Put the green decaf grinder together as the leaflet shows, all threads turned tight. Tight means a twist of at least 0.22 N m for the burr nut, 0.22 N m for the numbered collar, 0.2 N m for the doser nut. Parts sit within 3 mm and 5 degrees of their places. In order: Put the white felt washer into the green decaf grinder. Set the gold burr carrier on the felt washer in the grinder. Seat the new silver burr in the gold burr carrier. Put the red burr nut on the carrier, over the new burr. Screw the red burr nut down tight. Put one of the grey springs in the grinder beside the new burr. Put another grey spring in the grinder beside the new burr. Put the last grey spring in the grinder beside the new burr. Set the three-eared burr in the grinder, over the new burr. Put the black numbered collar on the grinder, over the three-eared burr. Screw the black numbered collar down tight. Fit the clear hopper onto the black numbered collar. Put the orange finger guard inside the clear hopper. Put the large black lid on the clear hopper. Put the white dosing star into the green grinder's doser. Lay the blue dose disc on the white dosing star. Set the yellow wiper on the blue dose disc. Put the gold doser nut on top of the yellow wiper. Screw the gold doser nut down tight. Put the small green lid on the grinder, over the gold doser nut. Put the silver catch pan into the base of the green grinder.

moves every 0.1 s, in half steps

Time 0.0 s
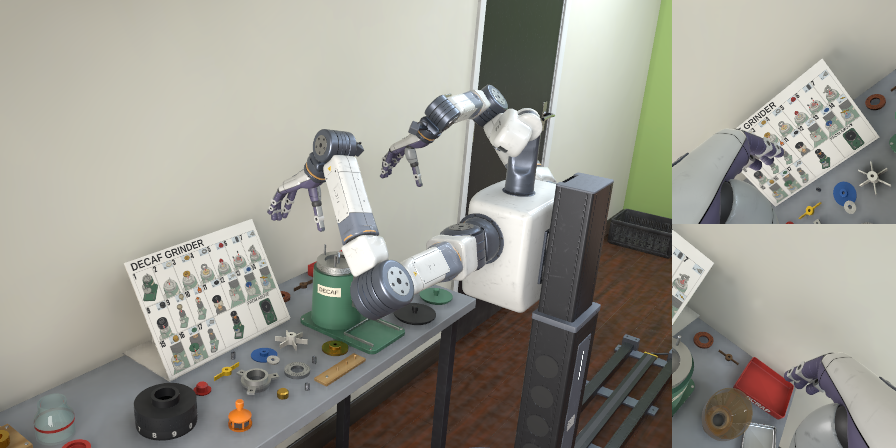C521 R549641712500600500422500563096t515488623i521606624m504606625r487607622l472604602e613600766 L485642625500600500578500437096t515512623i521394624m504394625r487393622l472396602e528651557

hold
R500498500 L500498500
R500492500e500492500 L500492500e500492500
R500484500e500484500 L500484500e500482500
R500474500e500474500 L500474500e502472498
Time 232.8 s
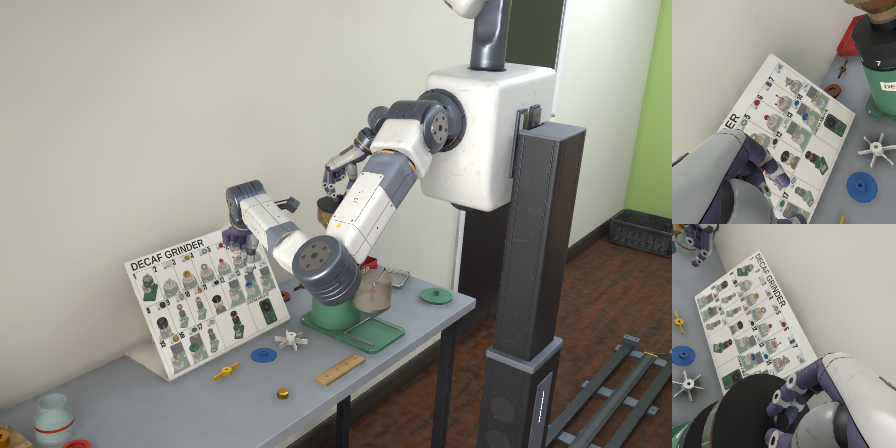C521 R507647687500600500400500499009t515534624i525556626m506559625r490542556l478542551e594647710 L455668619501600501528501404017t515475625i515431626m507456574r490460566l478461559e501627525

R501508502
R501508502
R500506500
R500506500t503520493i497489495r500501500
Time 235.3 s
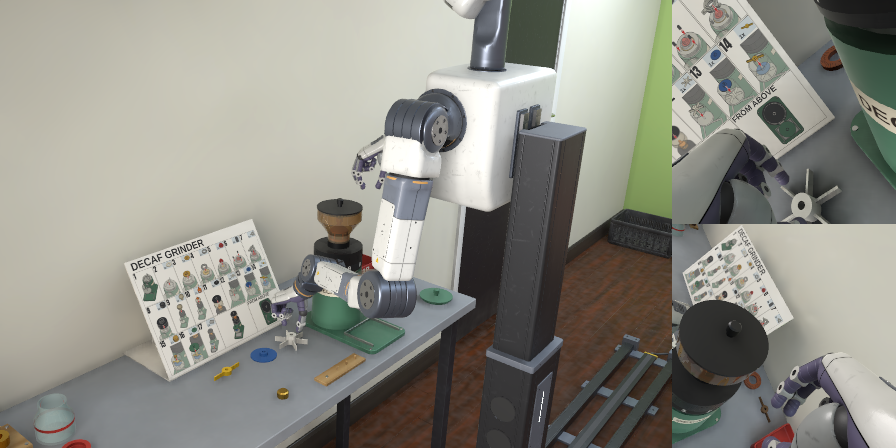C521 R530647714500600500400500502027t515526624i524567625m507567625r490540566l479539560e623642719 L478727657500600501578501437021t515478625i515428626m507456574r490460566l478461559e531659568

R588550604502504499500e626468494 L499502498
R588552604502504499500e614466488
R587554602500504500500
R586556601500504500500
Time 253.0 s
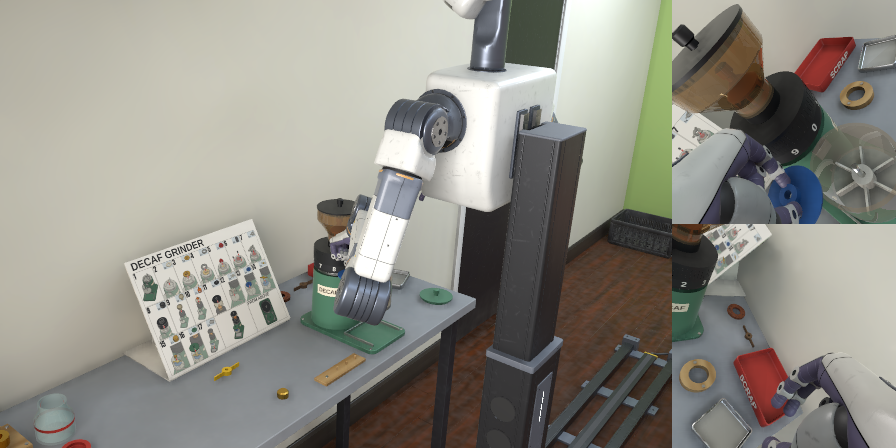C521 R563668753500600500400500507027t515526624i524567625m507567625r490540566l479539560e657631713 L519686659501600500548500412005t516464624i516432625m506455564r490458557l478459552e522655556

L589500547498458501500
L557522539498472501500
L525538528500482500500
L504544515500492500500
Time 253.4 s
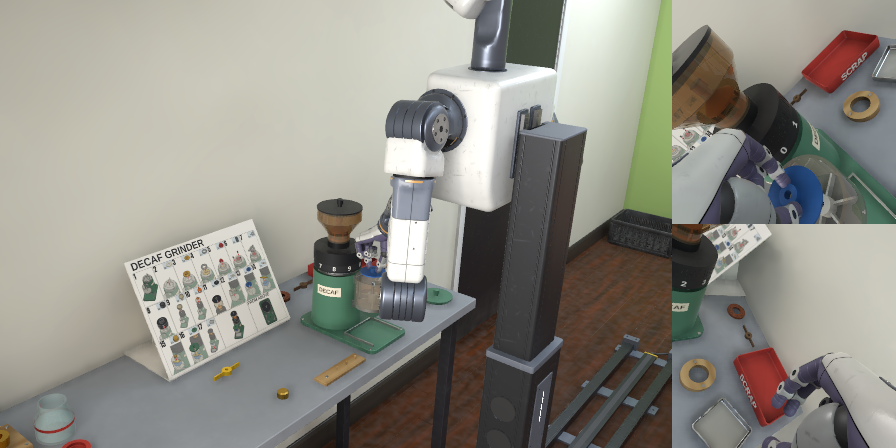C521 R564668753500600500400500507027t515526624i524567625m507567625r490540566l479539560e657631714 L531689667500600500566500425005t516464624i516432625m506455564r490458557l478459552e540660567

L499538506
L500524500
hold
hold
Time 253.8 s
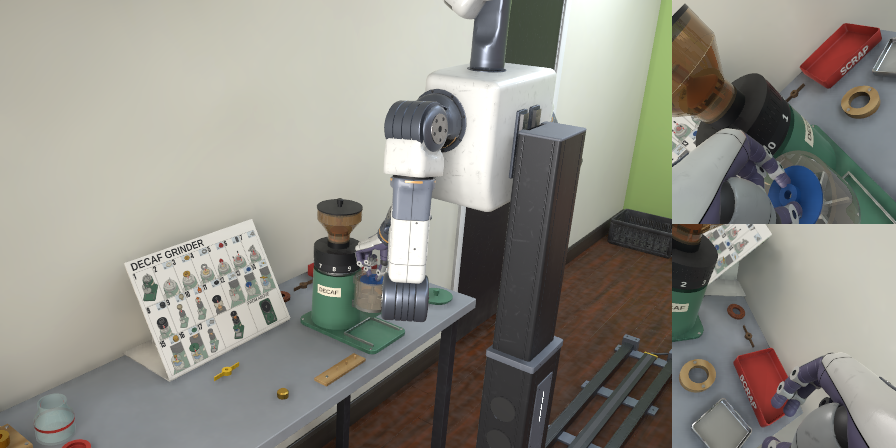C521 R563668753500600500400500507027t515526624i524567625m507567625r490540566l479539560e657631713 L531694668500600500567500426005t516464624i516432625m506455564r490458557l478459552e541660567

hold
hold
L497500500
L497502500
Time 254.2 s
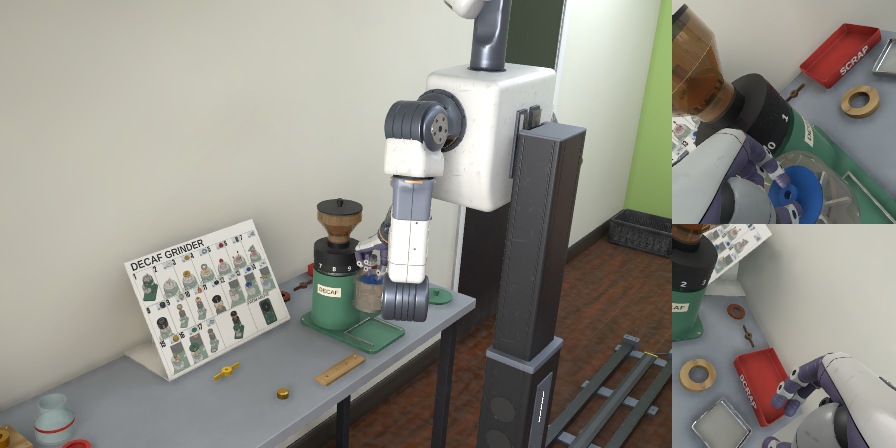C521 R563668753500600500400500507027t515526624i524567625m507567625r490540566l479539560e657631713 L531694668500600500567500426005t516464624i516432625m506455564r490458557l478459552e541660567

L499504498
L500508500
L500510500e493498498
L500512500
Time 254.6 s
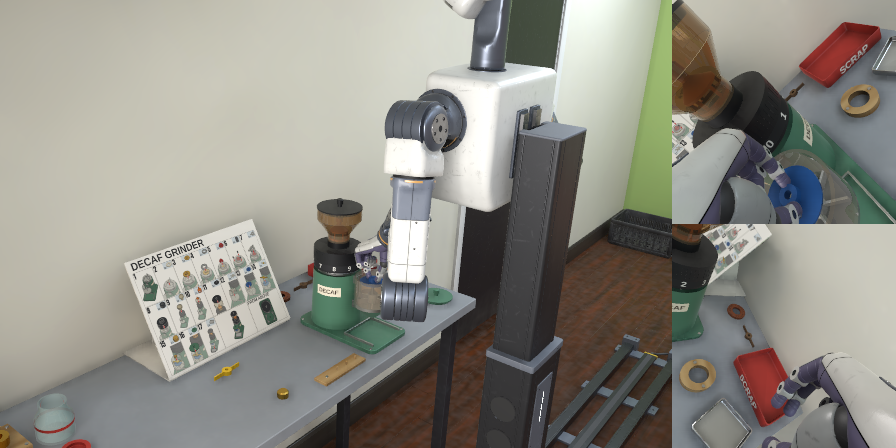C521 R563668753500600500400500507027t515526624i524567625m507567625r490540566l479539560e657631713 L531696668500600500567500426005t516464624i516432625m506455564r490458557l478459552e540660567

L499512498
L499514498
L500512500
L500512500
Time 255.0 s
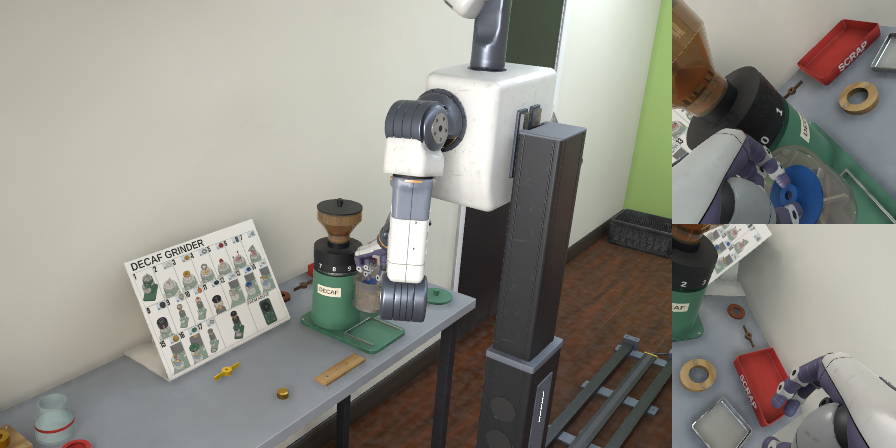C521 R563668753500600500400500507027t515526624i524567625m507567625r490540566l479539560e657631713 L531698667500600500567500426005t516464624i516433625m506455564r490458557l478459552e540659566

L500510500
L500510500
L498510501
L498512501
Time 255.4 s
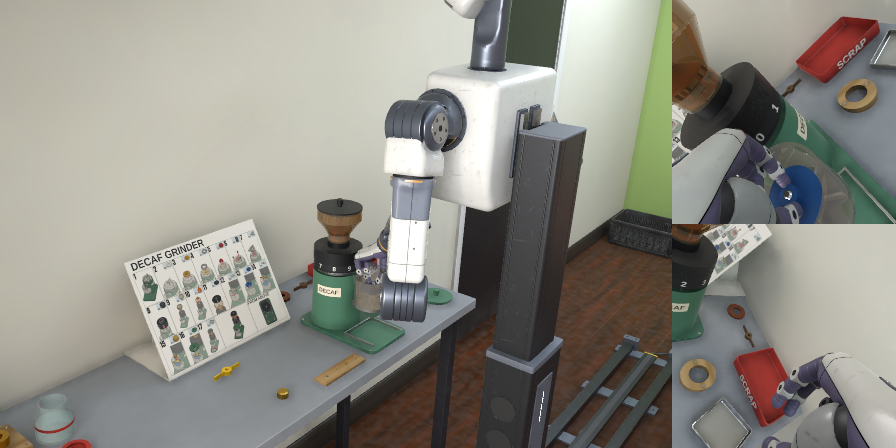C521 R563668753500600500400500507027t515526624i524567625m507567625r490540566l479539560e657631713 L531700668500600500567500426005t516464624i516433625m506455564r490458557l478459552e540659566

L500512500
L499512498
L499512498
L500512500
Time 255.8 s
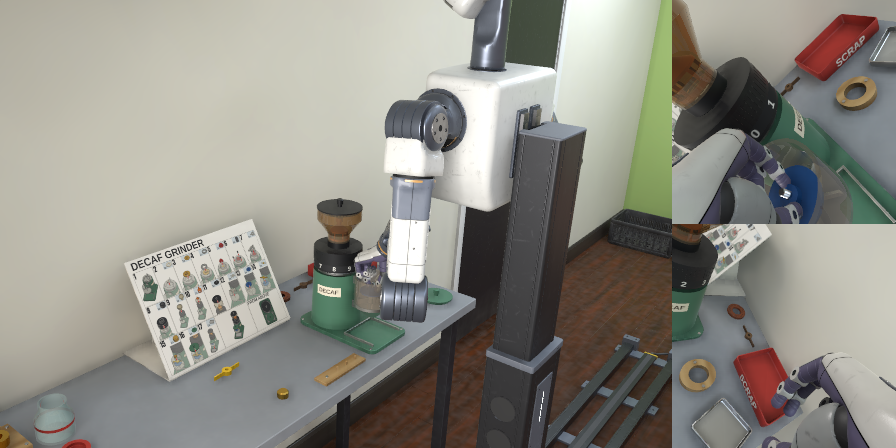C521 R563668753500600500400500507027t515526624i524567625m507567625r490540566l479539560e657631713 L531703668500600500567500426005t516464624i516433625m506455564r490458557l478459552e540659566

L500510500
L500506500
L500504500
L500506500
